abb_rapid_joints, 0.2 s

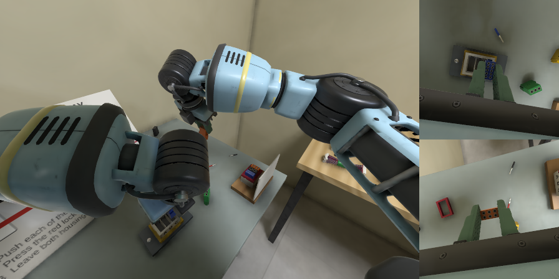R joints 136 16 -90 75 -106 104 114, 646 -140 159, 30 -35 -89, -85 -53 -8, 27. L joints 140 8 -98 111 -95 95 131, 452 7 87, 36 20 -91, 49 -87 0, 14. Torso joints 303. Base. Camera 229 -26 420, 77 -24 -59, -30 -95 0
T_ROB_R: MoveAbsJ [135.6,15.9,-89.9,74.5,-106.4,104.0,113.6], vmax, fine, tool0;
T_ROB_R: g_MoveTo 27.0;
T_ROB_L: MoveAbsJ [140.1,7.9,-98.1,110.8,-95.4,95.1,130.6], vmax, fine, tool0;
T_ROB_L: g_MoveTo 13.5;
Set_torso [303.5];
Set_base [0.0,0.0,0.0];

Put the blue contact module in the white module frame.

T_ROB_R: g_MoveTo 22.4;
T_ROB_L: MoveAbsJ [139.6,7.7,-98.5,110.9,-95.8,95.0,131.5], vmax, fine, tool0;
T_ROB_L: g_MoveTo 9.8;
Set_base [-0.1,0.1,0.0];
